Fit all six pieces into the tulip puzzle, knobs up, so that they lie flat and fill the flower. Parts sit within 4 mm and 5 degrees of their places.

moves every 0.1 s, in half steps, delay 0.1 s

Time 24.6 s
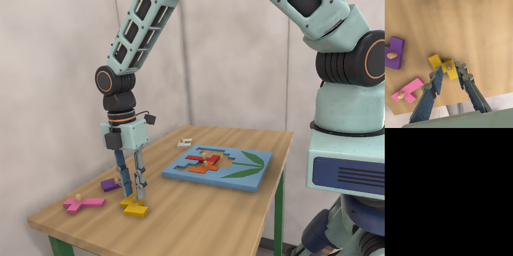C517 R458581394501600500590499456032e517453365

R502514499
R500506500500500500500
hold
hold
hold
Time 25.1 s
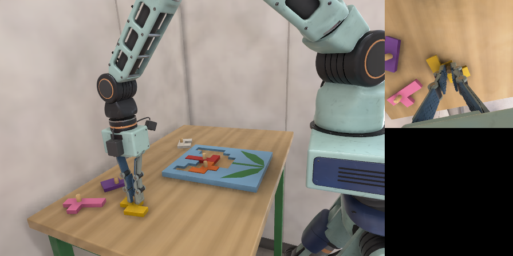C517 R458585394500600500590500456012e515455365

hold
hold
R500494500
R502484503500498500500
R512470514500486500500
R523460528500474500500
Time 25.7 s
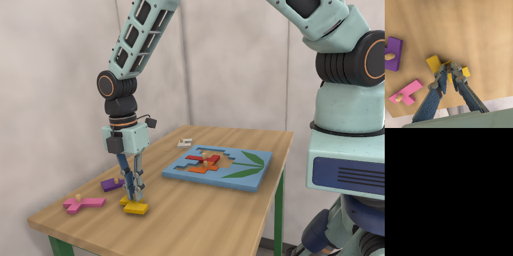C517 R459582394500600500591500458011e516454365

R537452548500460500500
R548452563500446500500
R554460570499438498500
R556472574501436497500
R558484577502434499500
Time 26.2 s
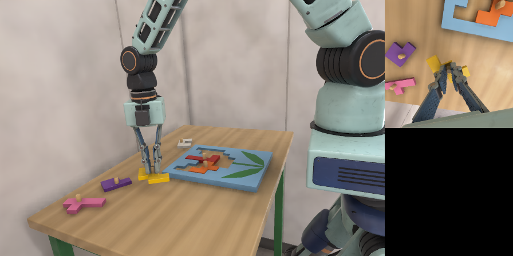C517 R471571410500600500600500504011e526442377

R558494577500432500500
R557498575499434498500
R557502575501434497500
R553510569502440499500
R547520561500446500500
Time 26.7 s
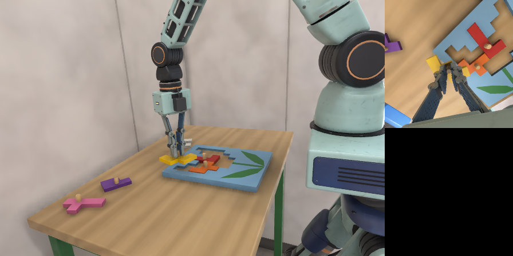C517 R487570430500600500578500562011e533436393

R536530546500460500500
R523532528500474500500
R511526512502488499500
R504518502
R500510500
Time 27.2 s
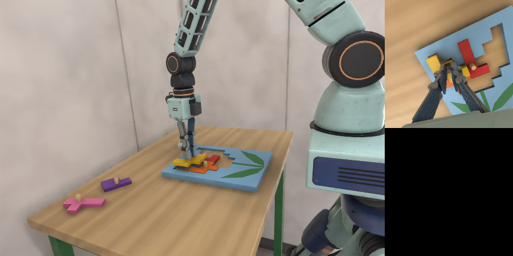C517 R494577439501600500559500581011e534437403

hold
hold
R500504500
R500508500
R500508500500498500500
R500508500
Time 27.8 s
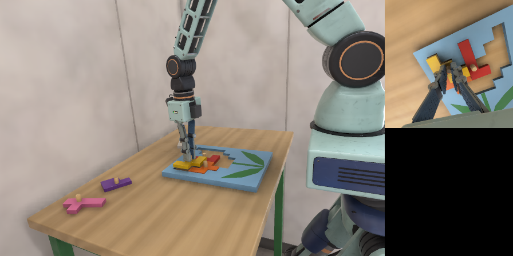C517 R494579439501600500559500581011e532439404

R500510500
R500510500
R498508501
R498508501
R498506501
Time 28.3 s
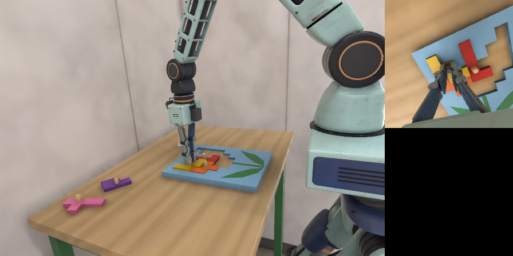C517 R494581439501600500558500581011e531440405

R500506500
hold
hold
R500502500500500500514
R500502500500500500510
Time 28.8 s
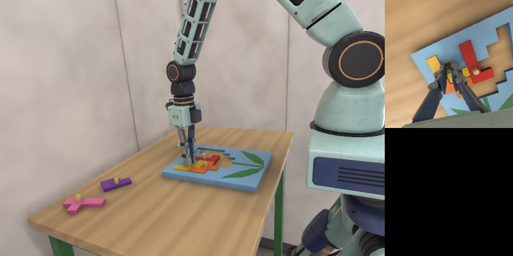C517 R494582439501600500558500581011e530441405

hold
R500500500
hold
hold
R500492500
R500484500
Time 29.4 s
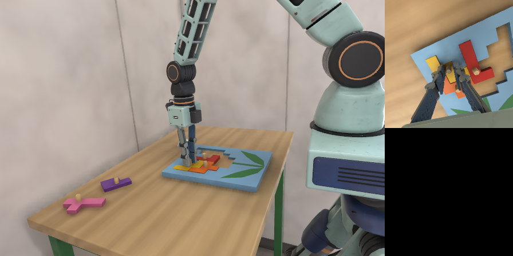C517 R494582439501600500558500581022e530441405

R496472498
R493464495500500500510
R474462487500496500500
R455464478500494500500
R434476466500492500500
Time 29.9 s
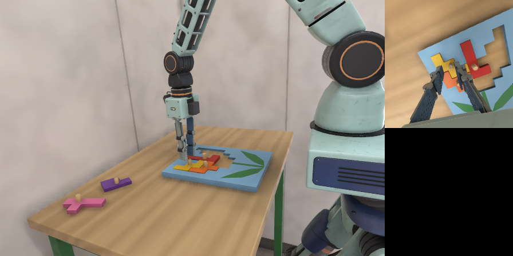C517 R492576438501600500558500581028e534437402

R423488459500490500500
R416496454500488500500e462524474
R409500451500488500500e457530474
R410502452498488501500e459534480
R411500454498488501500
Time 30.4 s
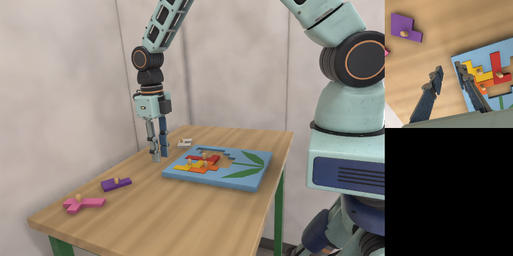C517 R472571428501600500550499587032e526442395

R410500452501488502500
R410500452501488502500
R410500452499486503500
R409502453499486503500
R411504454501488502500
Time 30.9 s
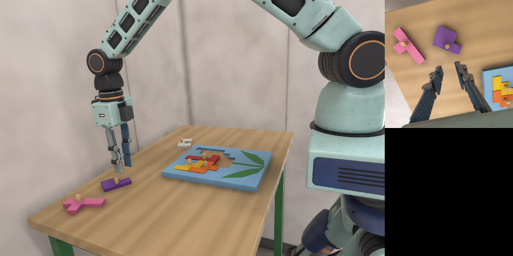C517 R447571415501600500540499592032e514454390

R414508455500490500500
R420516458498490501500
R431524464499490503500
R448522474499492503500
R468516484499496503500
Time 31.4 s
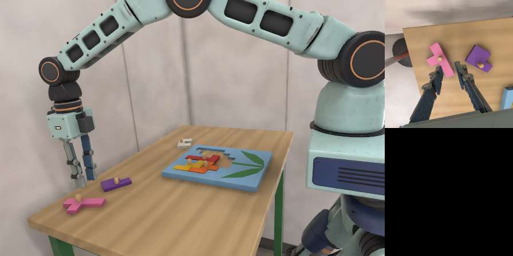C517 R422574402502600500528499596032e502473387

R483510494
hold
hold
hold
hold
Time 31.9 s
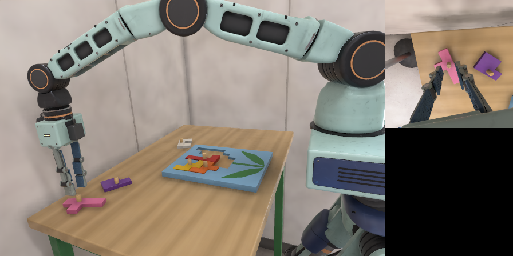C517 R418577400501600500526500596032e500479387

R500506500
R500516500
R500524500
R500526500
R500524500
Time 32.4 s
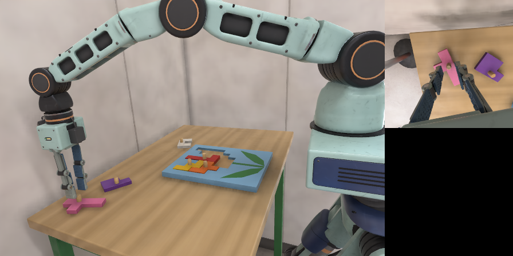C517 R418579400501600500526500596032e499480387

R500522500500500500475
R500514500
R500508500
hold
hold
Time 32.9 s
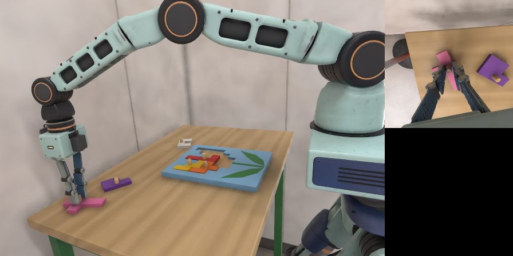C517 R418585400501600500526500596013e498483387

hold
hold
R500494500
R504484502
R517470513
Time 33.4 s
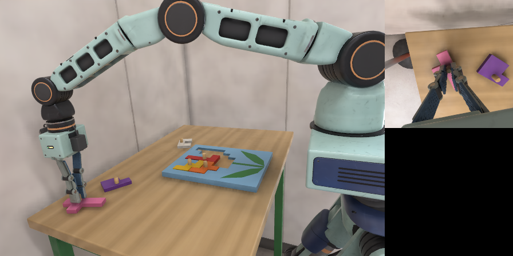C517 R418584400500600500526500596011e498483387

R531458526500504500500
R551452540500506500500
R567452552500508500500
R577460557499508498500
R583470563501510497500
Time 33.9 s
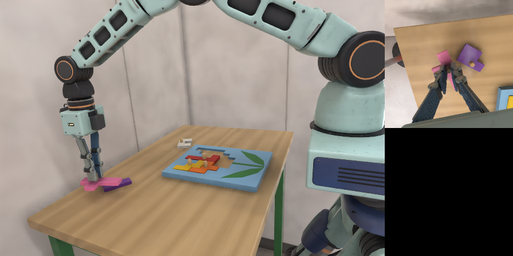C517 R429574408499600500530500595011e506466390

R584484565501510497500
R585492567501510497500
R582498566499510498500
R585500567499510498500e534466519
R586500566501510497500e533470520
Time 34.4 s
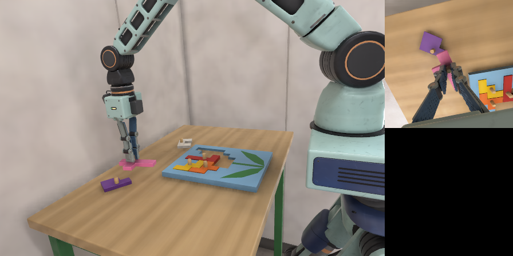C517 R454569428500600500540500592011e518450397

R584500565501510497500e533472525
R584500565500508500500
R584500565500508500500
R585498567501510497500
R583500563501510497500
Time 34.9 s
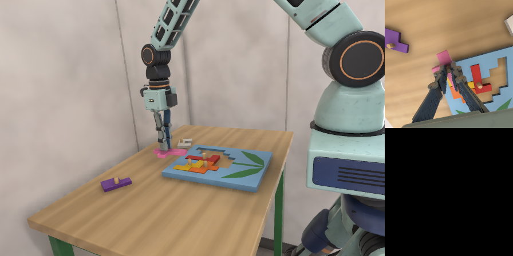C517 R477569446500600500548501588011e528442404

R584500565500510500500
R584502565500510500500
R583510563499510498500
R572520558501508497500
R563528549502506499500
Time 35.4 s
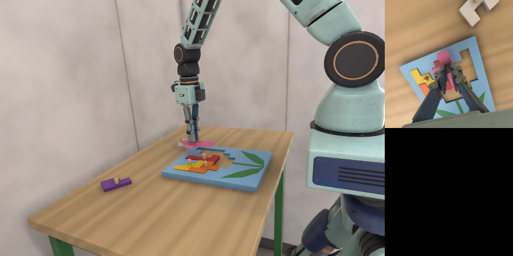C517 R500571463500600499556501583011e537439413

R550532538500506500500
R530528524
R513520511
R504510502
hold
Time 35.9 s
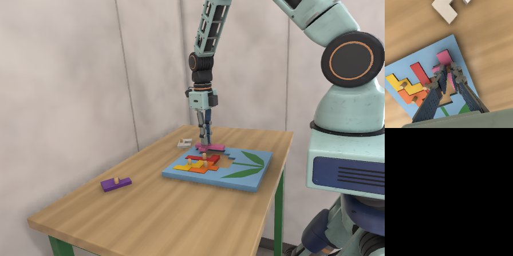C517 R509578470500600499559501581011e538441421

hold
R500502500
R500504500
R500508500
R500510500
R500510500
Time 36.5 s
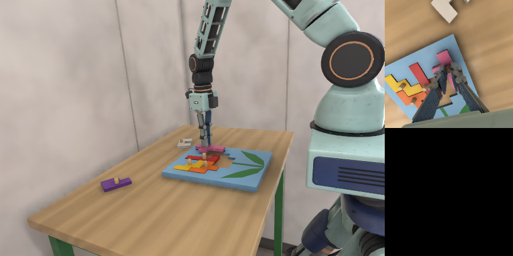C517 R510579470500600499559500581011e538442422

R500508500
R500508500
R500508500
R499506503
R501506502
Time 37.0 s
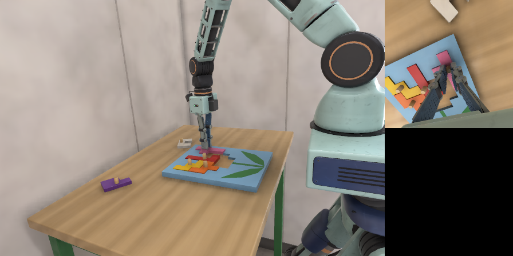C517 R509582470500600499559500581011e537443423

R500504500
hold
hold
R500502500500500500514
R500502500500500500510
hold
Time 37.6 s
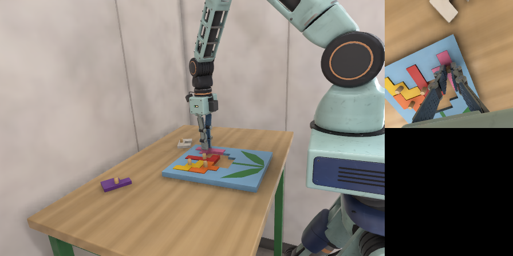C517 R509582470500600499559500581013e537444423

hold
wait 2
R500492500
R500482500
R499472503
R493464508500498500510
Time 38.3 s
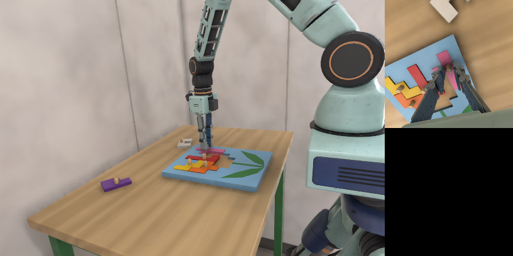C517 R509581470500600499559500581021e537443422

R481462523500492500500
R468464537500486500500
R455478554500482500500
R447490568500478500500
R441500573500474500500
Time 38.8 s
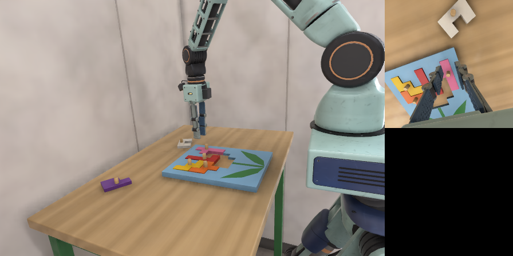C517 R504572477500600500552500585032e538443423

R437506575500472500500
R445516569503476501500e468564541
R452524560503480501500
R463524544501484502500
R478518529501490502500
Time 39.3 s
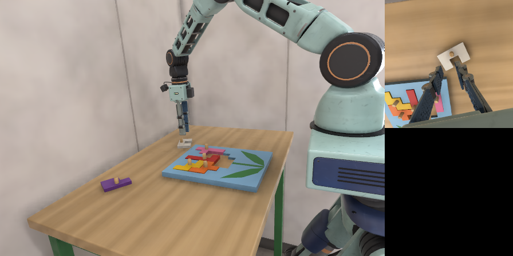C517 R488574497501600499530500596032e530460435

R489510513
hold
R500500500501500502500
hold
R500502500
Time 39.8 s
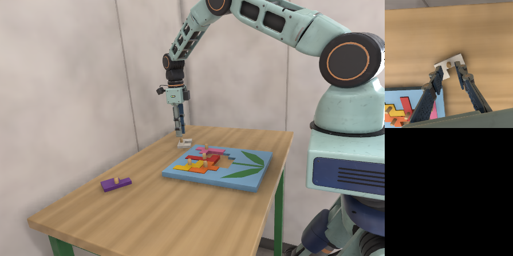C517 R484577501501600500525500597032e528465439

R500508500
R500516500
R500524500
R500526500
R500524500
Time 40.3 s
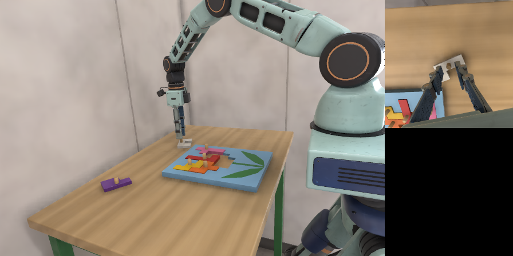C517 R484579501500600500525500597032e528466439

R500522500500500500475
R500514500
R500506500
R500502500
hold
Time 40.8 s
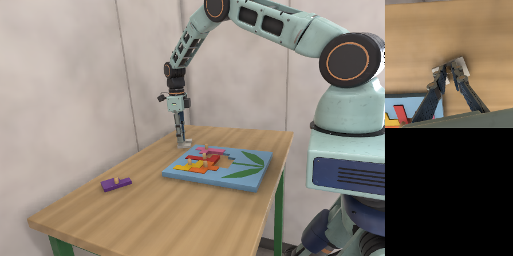C517 R484584501501600500525500597015e527469440

hold
hold
hold
R499494498
R502484496500502500500
R509470488500514500500
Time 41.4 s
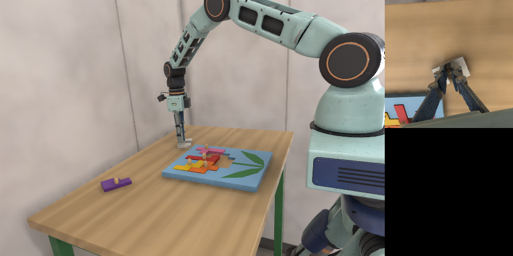C517 R484584501500600500525500597011e527469440

R519460477500530500500
R528452465500548500500
R536452454499560498500
R542460446499568498500
R545472442499574498500
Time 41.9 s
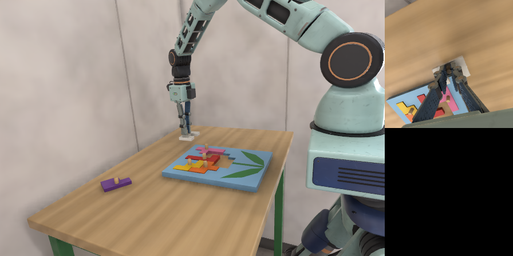C517 R492572492500600500562500579011e530456431

R547484441499576498500
R548492440499578498500
R548498440497576499500
R548500440497576499500e503472450
R548500440499578498500
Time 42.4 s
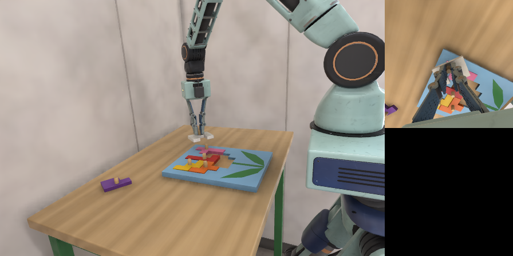C517 R505569476500600500598500518011e533443417

R547502441499578498500
R544510445499572498500
R540520449499564498500
R533528460499552498500
R522530474500536500500
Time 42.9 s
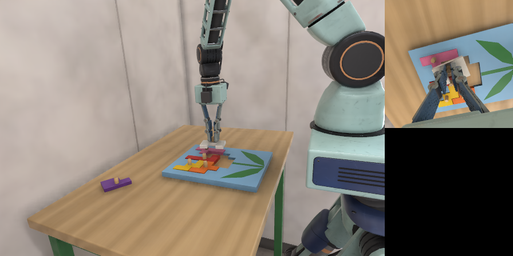C517 R516572460500600500588500452011e535437405

R512528484500520500500
R503520494
R502510499
hold
hold
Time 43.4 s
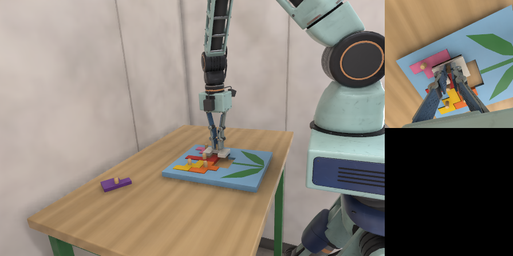C517 R519578458500600500581500441011e533439405

hold
R498502501
R498506501
R498508501
R500508500
R500510500
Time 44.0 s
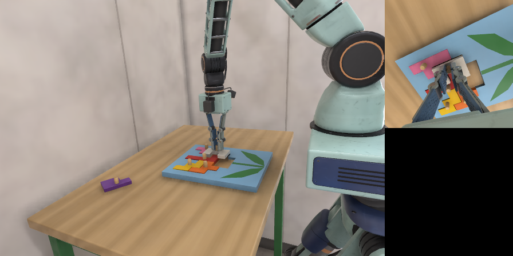C517 R519579458500600500581500441011e532439406

R500510500
R500508500
R498510501
R498510501
R498510501
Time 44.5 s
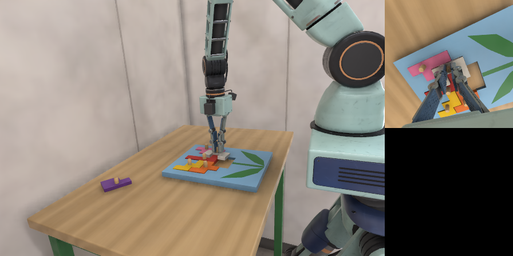C517 R519581458500600500581500441011e531440407

R497508499
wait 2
R498504501
R501500502
hold
R500502500
R499504498
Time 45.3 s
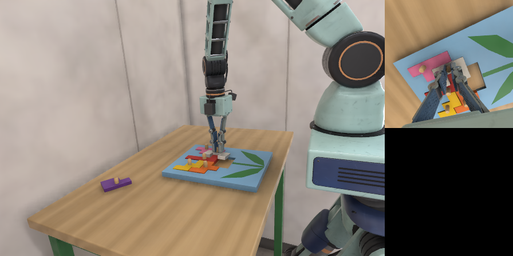C517 R519581458500600500581500441011e531441407

R497504499
R496506498
hold
hold
hold
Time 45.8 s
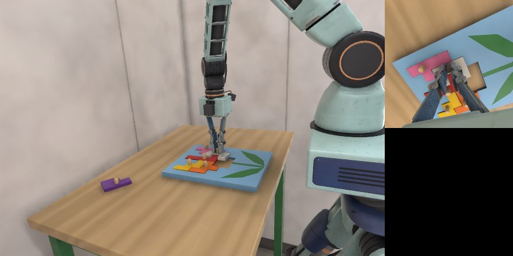C517 R519582458501600500581499441011e531441407

R499500498
R499494498
R500486500
R500482500
R500484500
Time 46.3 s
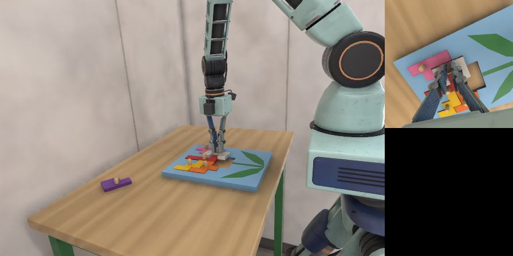C517 R519580458500600500581500441011e532440407

R500488500
hold
R498498501
hold
R500500500
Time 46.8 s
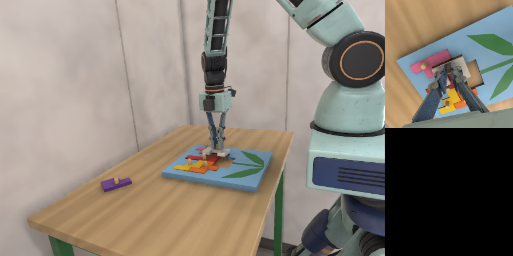C517 R519578458500600500581500441011e533439405

R502500499502500499500
R501502497511500491500
R498502497520498486500
R495500496515498489500
hold
